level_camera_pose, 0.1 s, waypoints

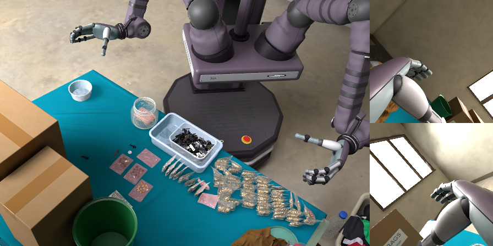R -281 941 1165, -40 8 -91, -90 -22 37, 114, tips 15 -24 137, 21 109 141, 4 109 141, -13 110 136, -28 111 118. L 420 846 635, -100 0 -1, -1 4 100, 114, tips 15 24 137, 21 -109 141, 4 -109 141, -13 -110 136, -28 -111 118. Camera 1210, 7 76 65, 100 -9 0
R430735541460508409410478537114t500500500i500500500m500500500r500500500l500500500 L605712409400500499499504600114t500500500i500500500m500500500r500500500l500500500

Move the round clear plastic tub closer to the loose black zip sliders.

R424743543473523406405479522114
